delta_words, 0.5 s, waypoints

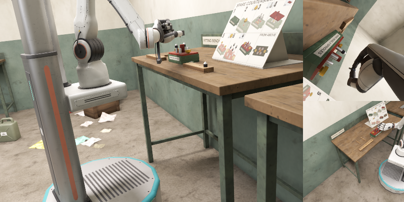R 146 43 1354, 90 -6 43, -43 -5 90, 2, tips 25 49 155, 26 82 157, 9 63 91, -14 59 82, -31 59 74. Base. Camera 1058, -3 28 96, 99 11 0

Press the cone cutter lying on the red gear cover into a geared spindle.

R left 3 down 16 tipaway 7 cw 1 tipleft 6 close 2t500503499i501497499m500500501r500500500l501500500 B500500500
